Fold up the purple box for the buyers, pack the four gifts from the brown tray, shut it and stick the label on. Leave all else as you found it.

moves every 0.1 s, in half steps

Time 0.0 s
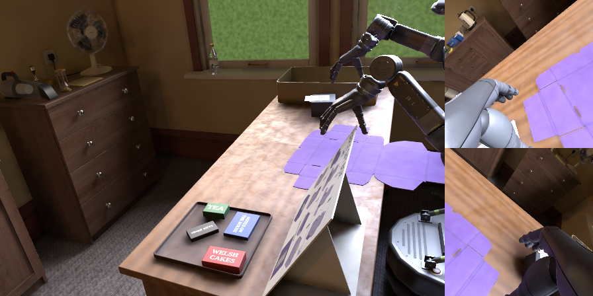C526 R615610608500600500408500540096t515488623i521606624m504606625r487607622l472604602e672573669 L580618505500600500592500460096t515512623i521394624m504394625r487393622l472396602e642619450

R502498501 L502496501
R503498503 L503498503
B500501500
R503498505 L505498505 B499502500
R502498507 L502496507 B499503499
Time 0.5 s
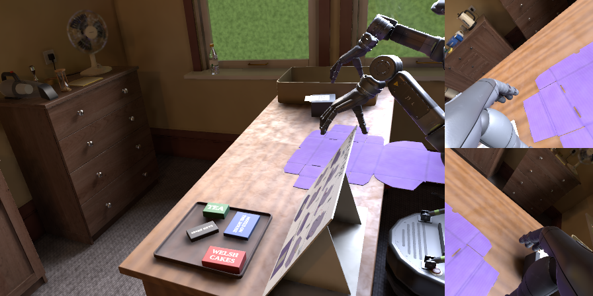C526 R615611608500600500408500540096t515488623i521606624m504606625r487607622l472604602e672573669 L580618505500600500592500460096t515512623i521394624m504394625r487393622l472396602e641619449

R502498509 L504496507 B499504499
R503498511 L506496510 B498506499
R503498513 L505498514 B498507499
R505498514 L505498514 B497507499
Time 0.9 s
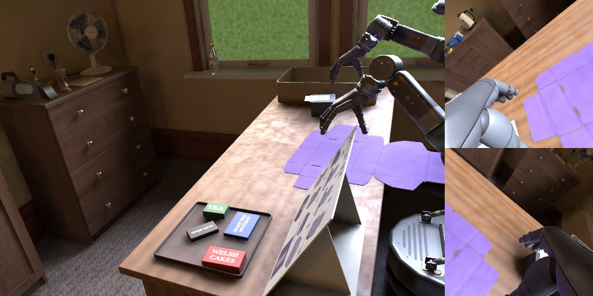C526 R615611608500600500409500540096t515488623i521606624m504606625r487607622l472604602e674574668 L580618505500600500591500459096t515512623i521394624m504394625r487393622l472396602e640618447

R504496516 L504496516 B497508499
R505498520500498500500 L505496518500498500500 B497509499
R505498520 L507496519 B497510498
R502500521 L505498520 B497511498
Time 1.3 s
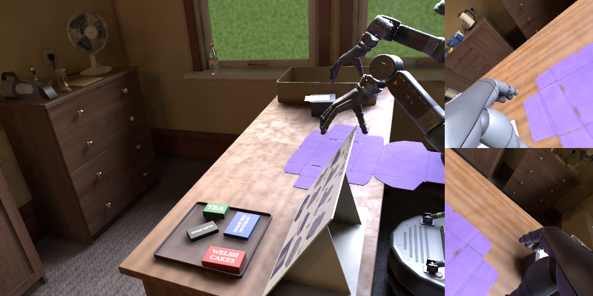C526 R616610608500600500408500540096t515488623i521606624m504606625r487607622l472604602e676575667 L581618505500600500592500460096t515512623i521394624m504394625r487393622l472396602e638617445

R504498524 L506498522 B496512498
R504498524 L508496523 B496513498
R504498524 L508498525 B496513498
R505498526500498500500 L507496527499498502500 B496514498
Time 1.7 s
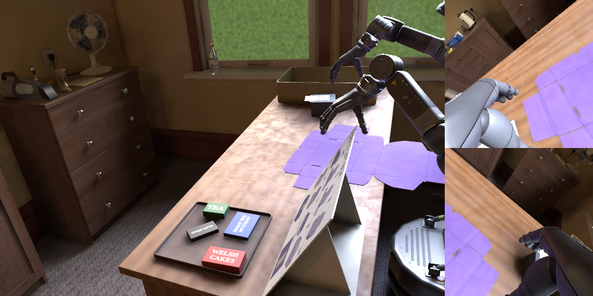C526 R615611608500600500408500540096t515488623i521606624m504606625r487607622l472604602e678576665 L580618505500600500591500460096t515512623i521394624m504394625r487393622l472396602e634617442

R504498530 L507498527 B495514498
R504498530 L509496529 B495515497
R505496528 L509498527 B495516497
R504496530 L509498529 B495517497
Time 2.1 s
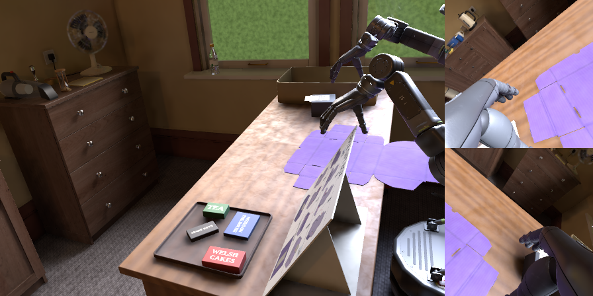C526 R615611608501600500408500540096t515488623i521606624m504606625r487607622l472604602e682577663 L581618506500600500592500460096t515512623i521394624m504394625r487393622l472396602e628619440

R504498532499498502500 L507498529501498498500 B494517498
R504498532 L508496531 B494516498
R505498535 L507496533 B494516497
R505498535 L509498534 B495517497
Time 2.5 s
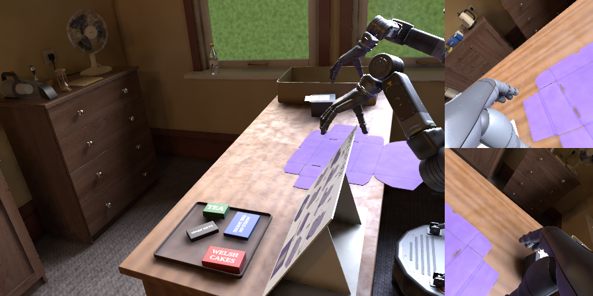C526 R615610608500600500408500540096t515488623i521606624m504606625r487607622l472604602e687579659 L581618505501600500592499460096t515512623i521394624m504394625r487393622l472396602e622620439

R506498533 L508498531 B495518497
R504498530500498500500 L509498529499498502500 B495518497
R504498532 L508498531 B494517497
R505498535 L510496532 B494517497
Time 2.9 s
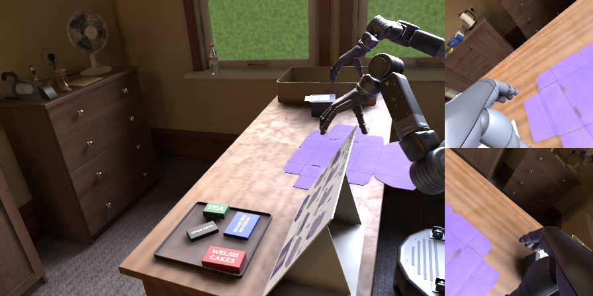C526 R615611608500600500408500540096t515488623i521606624m504606625r487607622l472604602e691581655 L580618505500600500592500460096t515512623i521394624m504394625r487393622l472396602e616621438

R505498535 L510496532 B494517498
R506498533500498500500 L508496531500498500500 B495517497
R504498530 L507498529 B495516497
R504498530 L507498529 B495516497
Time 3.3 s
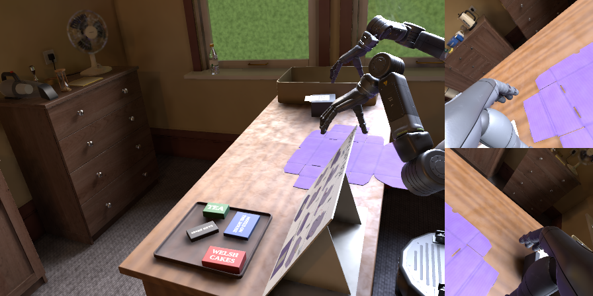C526 R616610608500600500408500540096t515488623i521606624m504606625r487607622l472604602e695582651 L580618506500600500592500460096t515512623i521394624m504394625r487393622l472396602e610622438

R504498530 L509498529 B495516498
R505498528 L509498527 B495516498
R505498528 L507498527500498500500 B495515498
R503498526500498500500 L505498526 B495514498
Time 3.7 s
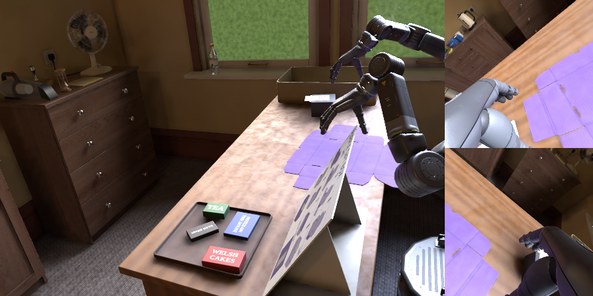C526 R616611608500600500409500540096t515488623i521606624m504606625r487607622l472604602e698584646 L581618505500600500592500460096t515512623i521394624m504394625r487393622l472396602e606622437

R503498526 L508496525 B496514498
R503498526 L508498525 B496513497
R504498524 L506498522 B496512498
R504498522 L505498520 B496511498
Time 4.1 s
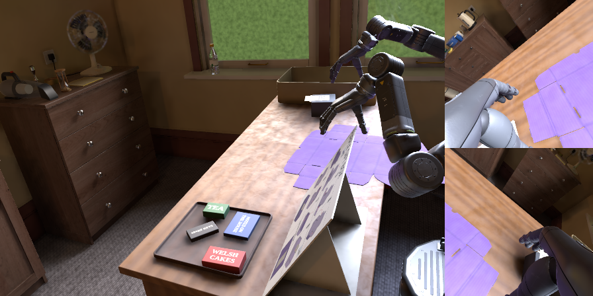C526 R615611608500600500408500540096t515488623i521606624m504606625r487607622l472604602e701585642 L580618506500600500592500460096t515512623i521394624m504394625r487393622l472396602e602622438

R505498520 L507496519 B496511499
R503498518 L506498516e495494511 B497510498
R502498515500498500500 L506498516502498501500e495492509 B497509498
R503498513 L505498514e496494507 B498508498
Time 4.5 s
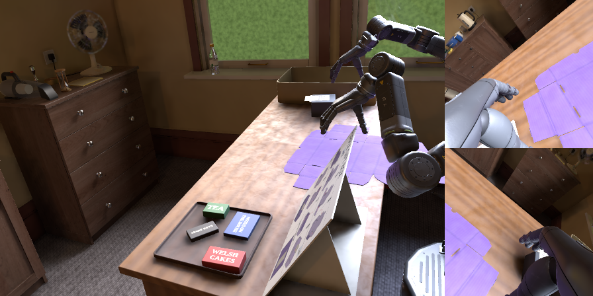C526 R616610608500600500409500540096t515488623i521606624m504606625r487607622l472604602e703585638 L581618506500600500591500459096t515512623i521394624m504394625r487393622l472396602e600621437

R503498513 L505498514e495496509 B498507499
R503498511 L504496509 B498506499
R502498509 L502498507 B498505500
R504498507 L504496507 B498504500
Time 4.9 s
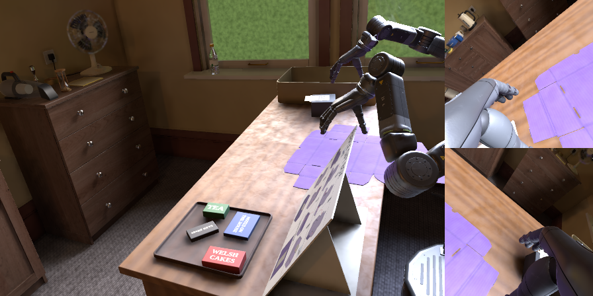C526 R616611608500600500408500540096t515488623i521606624m504606625r487607622l472604602e704586636 L581618506500600500592500460096t515512623i521394624m504394625r487393622l472396602e599620436

R503496505 B499503500
L503498503
hold
hold
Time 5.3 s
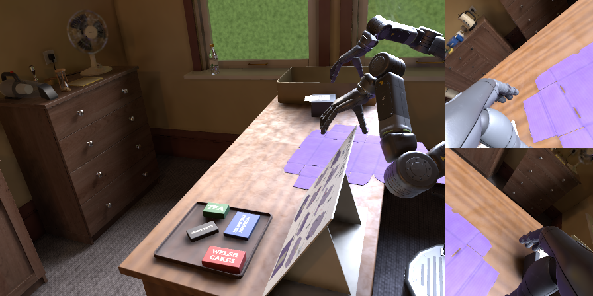C526 R615610608500600500408500540096t515488623i521606624m504606625r487607622l472604602e704586635 L581618505500600500592500460096t515512623i521394624m504394625r487393622l472396602e599620436

hold
hold
R502498499
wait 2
R529514491497488518500t500505501i500495501m500494500r500495500l500496502 L515514537500520500500t500495501i500505501m500506500r500506500l500504502e498490499
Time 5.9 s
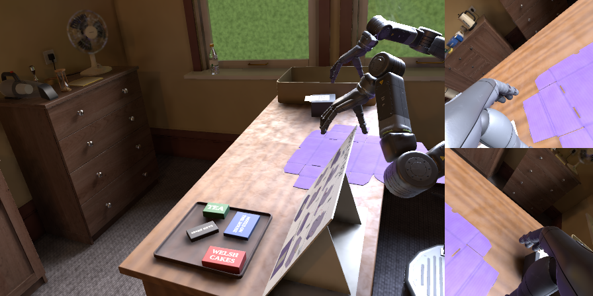C526 R615610608500600500408500540096t515488623i521606624m504606625r487607622l472604602e704586635 L581618506500600500592500460096t515512623i521394624m504394625r487393622l472396602e599620436

R559530483496476536500t500511501i500489501m500489500r500489500l500492504 L527532574500540500500t500489501i500511501m500511500r500511500l500508504e495480503
R579540478494470546500t500511501i500488501m500488500r500488500l500492504 L538542595500550500500t500489501i500512501m500512500r500512500l500508504e493478511
R579540478493468548500t500513500i500488500m500488500r500488500 L536540595500552500500t500487500i500512500m500512500r500512500e491496526
R575540477493468548500t500512500i500489500m500488500r500488500l501494503 L530540587500552500500t500494500i500502500m500502500r500506500l501505502
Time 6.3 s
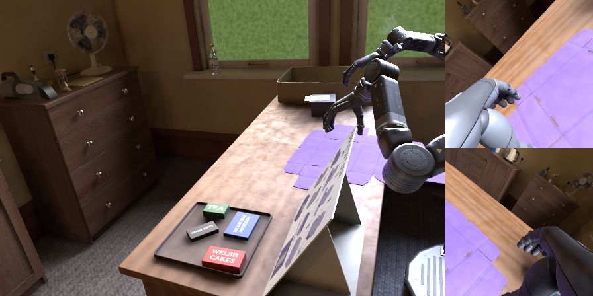C526 R625617605477597495406479526080t515499624i521594626m504595625r488595622l472597606e730597640 L586624520500600500578500438081t515501624i521406626m504405625r488405622l472403606e597617438

R573544476494468546500t500512500i500489500m500488500r500488500l501490503 L522542579500552500500t500489501i500505500m500503500r500506500l501507503
R573542474494468546500t500511500i500489500m500488500r500488500l500489502 L510540563502552501500t500497500i500502500m500502500r500502500l500507502
R573542474494468546500t500510500i500496500m500498500r500495500l500491501 L497538547502552501500t500497500i500504500m500505500r500504500e506536522
R571542476494470546500t500501500m500499500r500499500l500499500 L485536531502552501500i500503500m500505500r500503500
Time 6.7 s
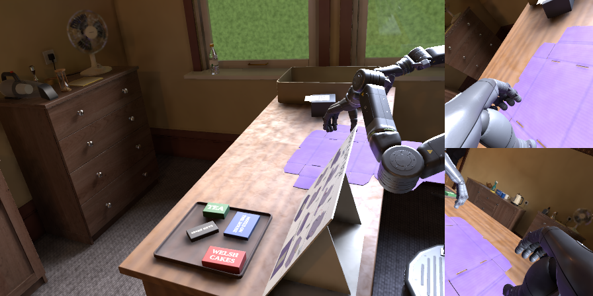C526 R641626599446582482416446504050t515514624i521580626m504580625r488580622l472584609e761602632 L589634536500600499546499411066t515492625i521412626m504410625r488411622l472412609e597623445

R571544476494468546500t500499500i500499500m500499500r500498500l500496500 L479536523502552501500t500493500i500504500m500502500
R569544475494468546500t501512498i500491499m500494499e553480465 L476534520502552501500t501478498i500512500m500505500
R568544477494468546500t500501500i500498500m500498500r500498500l500498500 L476536520500552500500t500497500i500502500m500502500
R567544477494470546500t500507500i500496500m500497500l500499500 L476534520500552500500t500507500i500498500m500501500
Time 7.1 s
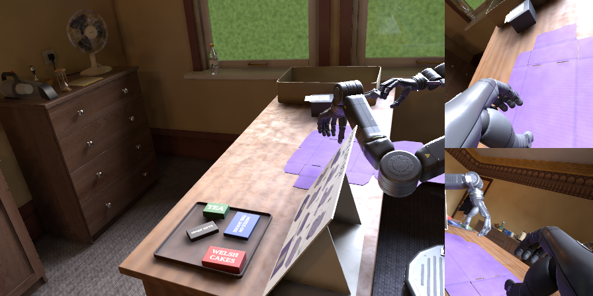C526 R653633595430563467435424492042t516519624i521576625m504578625r488579622l472581609e774598624 L585640540500600500515500401048t516480624i521419626m504414625r488414622l472412609e598627449

R565546476494468546500t499495500i500503500m500500501 L476534520502552501500
R562550478494466546500t500497500 L476534520502552501500
R556554478495468542500i500502500 L476534520500552500500
R539566478495476534500 L478534521499552502500
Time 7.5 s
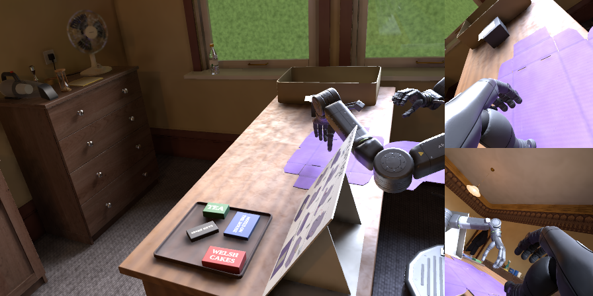C526 R667643589423535447468406484045t515517624i521577625m504578626r488579622l472580609e768601629 L579649546501600500475500403062t515492625i521415626m504415625r488414622l472412609e597629457

R521578477496484522500 L478530519501548502500
R498592479499490512500 L487518511502532501500
R487596480
R487566486
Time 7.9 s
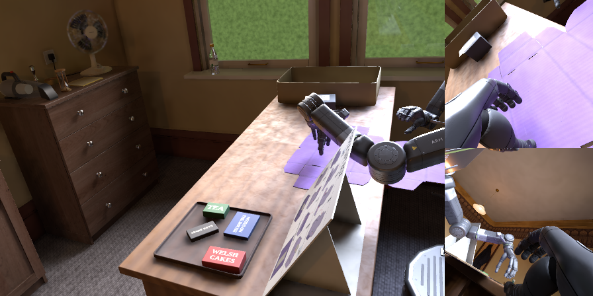C526 R669661585424525440481403484046t515516624i521578625m504578626r488579622l472580609e753613635 L576653549501600500453500412062t515492625i521415626m504415625r488414622l472412609e597628465

R494526492
hold
hold
R501496498 L501500498
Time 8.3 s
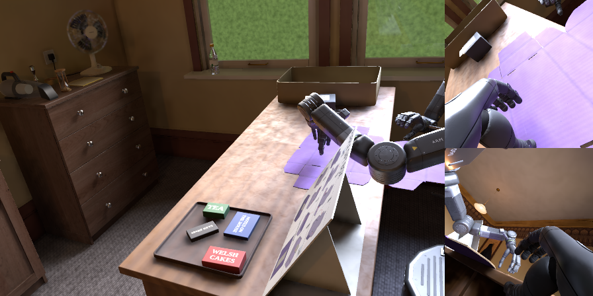C526 R668664585424525440480403484046t515516624i521578625m504578626r488579622l472580609e751616635 L576653548500600500453500412062t515492625i521415626m504415625r488414622l472412609e597628465

hold
hold
R501498498 L501498496
hold
L499498496
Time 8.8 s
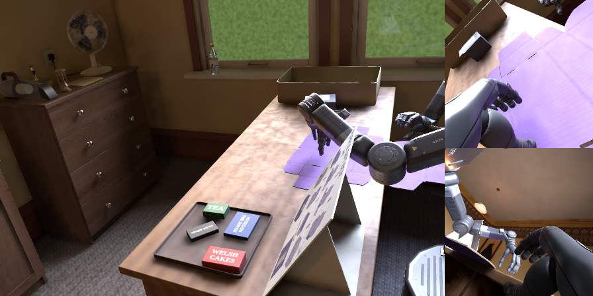C526 R668664585424526440480403484046t515516624i521578625m504578626r488579622l472580609e751616635 L576653548500600500453500412062t515492625i521415626m504415625r488414622l472412609e597628464

hold
hold
R500500500 L490520483
R499500504 L481542472
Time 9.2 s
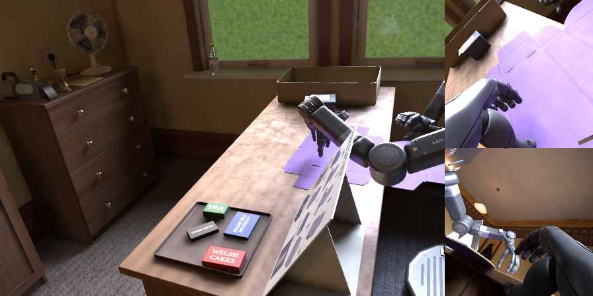C526 R668664585424526440480403484046t515516624i521578625m504578626r488579622l472580609e751616635 L575656546500600500453500412062t515492625i521415626m504414625r488414622l472412609e597628464

L484550475
R500498500 L494536490
L501526496499500502500
L501516498
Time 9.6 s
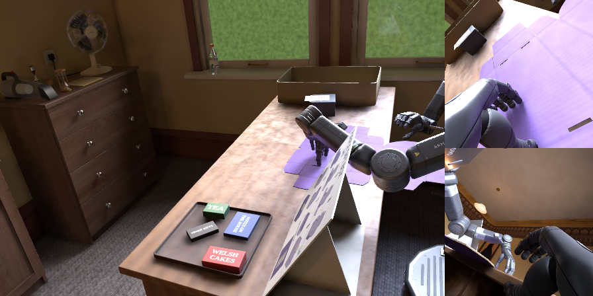C526 R668664585424526440480403484046t515516624i521578625m504578626r488579622l472580609e751616635 L573662545500600501453501412062t515492625i521415625m504415625r488414622l472412609e599632462

L501516496
Li500499500
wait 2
Lm500498501
hold
R499496498 Lt499500500i500498500
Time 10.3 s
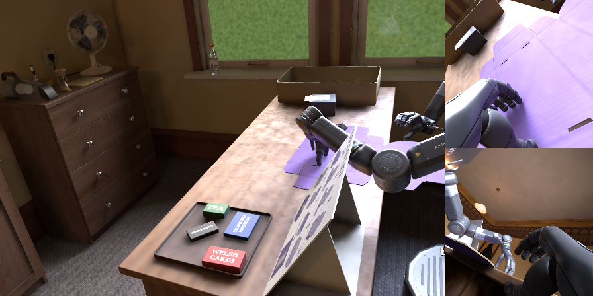C526 R668664585424526440480403484046t515516624i521578625m504578626r488579622l472580609e751616635 L573662545500600502453502412062t515492625i521415625m504415625r488414622l472412609e599632461

R499494498
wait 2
Lm500497501
R497498495
R487498478 L499518498t499499499i500497500
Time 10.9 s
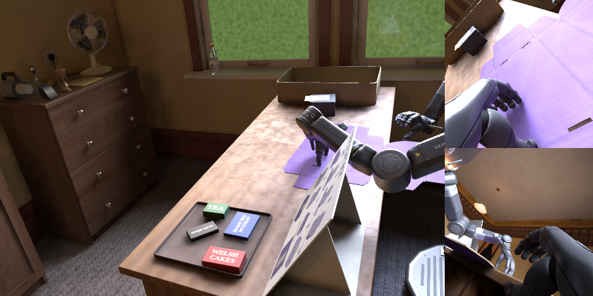C526 R668664585424526440480403484046t515516624i521578625m504578626r488579622l472580609e751616635 L573662545500600502453502412062t515492625i521415625m504415625r488414622l472412609e599632461

R474498458e495524496 L501520498
R466496443e503540490 Li500497501
R465496439e512550485 Lm499497502
R463490438499502498500e511552482
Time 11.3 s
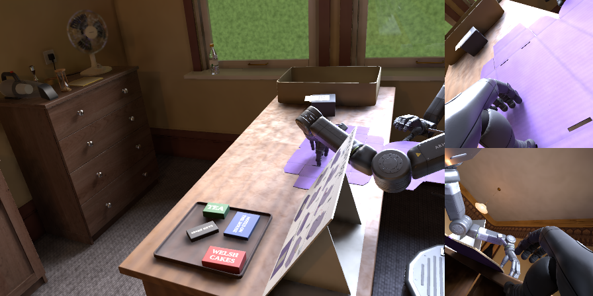C526 R662664575424526440480403484046t515516624i521578625m504578626r488579622l472580609e751623634 L573662545500600503453502412061t514491624i521415626m504415625r488414622l472412609e599633461

R462486442e507548483 L501520498
R460474448496500493500e499532489 Lt501501501m499496501
R459466453493500488500
R457458461490500483500
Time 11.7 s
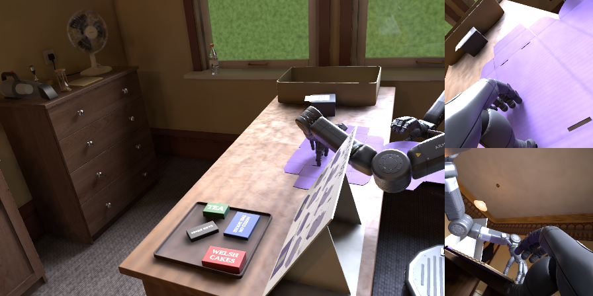C526 R654659564425528440475404487046t515516624i521578625m504578626r488579622l472580609e750630631 L573662545500600503453503412062t515492624i521415626m504415625r488414622l472412609e599632461

R455456467487500478500
R452454477485500473500 Li501497499
R450454484482502468500 Li501496499
R445460495478502467500
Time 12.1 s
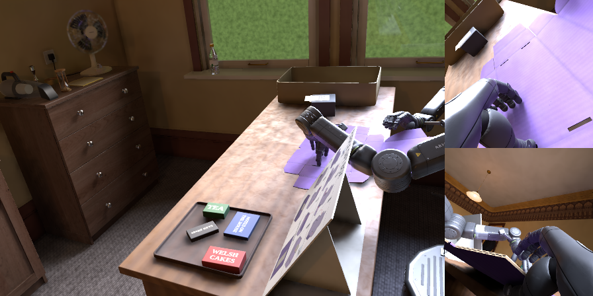C526 R647652559430534437460408495048t515514624i521578625m504578626r488579622l472580609e747632632 L573662545500600502453502412062t515492624i521415625m504415625r488414622l472412609e599632461

R441472504478502465500t500504500
R436486516478502467500 Li500498500m500494502
R432496521478502467500t498507500
R432508529475504468500t498507500 Lt502499500
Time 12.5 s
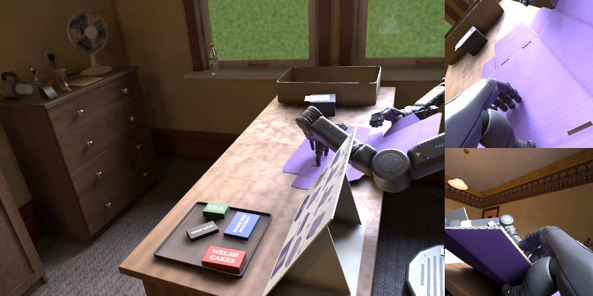C526 R634648561440540431437423510050t516512624i521578625m504578626r488579622l472580609e742634632 L573662545500600502453502412063t514493624i522413625m504416625r488414622l472412609e599632461

R435518534475506470500t498508500 Li499499501m500493502
R453518529483506479500t497507500
R475508516t497508500 Lt502499500i500500501
Rt498509500 Li500501500
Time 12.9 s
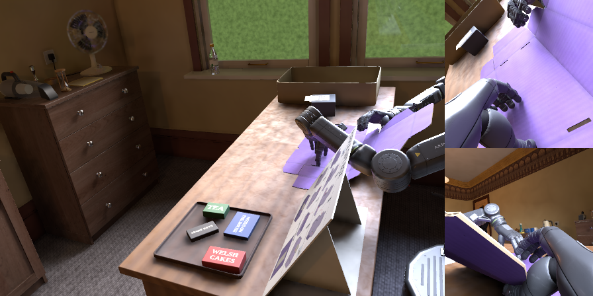C526 R626651565445540427426435520049t515513625i521578625m504578626r488579622l472580609e736636632 L573662545500600503453502412063t515492624i521412626m503415625r488414622l472412609e599632461

Li500502500m501494502
Rt499509499 Lt502500500m502494502
Rt500505499i500498500m500497499r500498500l500499500 Li501502500m502496502
R495500503499506498500t500502499i500495500m500494499r500495500l500495500 Lt501497500i501501500m501499501
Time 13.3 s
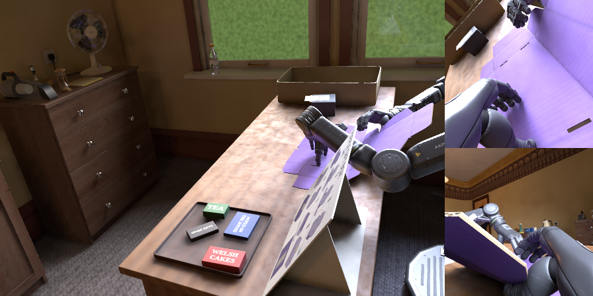C526 R626651565445540427426435520047t514515625i521577625m504577626r488578622l472580609e736636632 L573662545500600503453502412065t515492624i520413626m504411625r488414622l472412609e599632461

R496500501494508492500t500501500r500495500 Lt500491500i500503500m500503500
R494490476493502494500t500501500i500495500m500495500r500495500l500495500e517580453 Lt500486499i500506500m500506499
R490482468495498496500i500495500m500496500r500495500l500495500e517624414 Lt500485499r500504500l500501501
R494494498495506495500t501502500i500495500m500496500r500495500l500495500e535646373 L502520494t501487499i500505500m500505500l500504500
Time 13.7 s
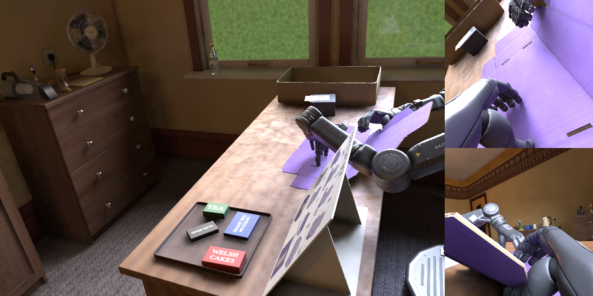C526 R625648561446539426424439523045t513510624i521571625m504570625r488572622l472574609e739651623 L573662545500600502453502412062t512491624i522414625m504415625r488415622l472412609e599633461

R501514535495518486500t502502500i500495500m500496500r500495500l500495500e543614375 Lt503490500i499502501m500501501
R503516534497520482500i500495500m500496500r500495500l500495500e529570410 Lt503494500i499502500m500499500
R501506519496516484500t501502500i500495500m500496500r500495500l500495500e508540446 Lt502496500
R498500508495512486500i500495500m500496500r500495500l500495500e497532458 Lt501498500i500502500m501499500
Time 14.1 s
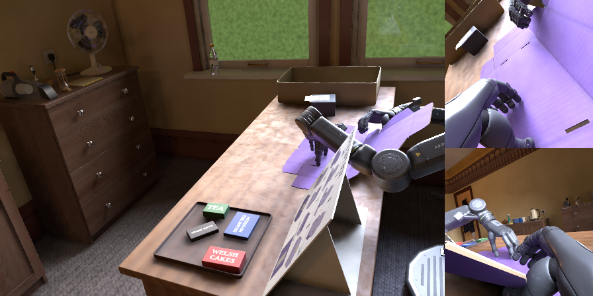C526 R625651566442543430422447533040t514509624i521565625m504566625r488566622l472568609e745667604 L573663545500600502453502412061t514489624i520412625m503415624r488418622l472416609e599632461

R497498503494512486500i500495500m500496500r500495500l500495500e493530459 Lt501499500m501498501
R497496503493510488500i500495500m500496500r500495500l500495500
R498496501491508489500i500495500m500496500r500495500l500495500 Lt501500500i501501501m500498501
R498496501491508489500i500495500m500496500r500494500l500494500
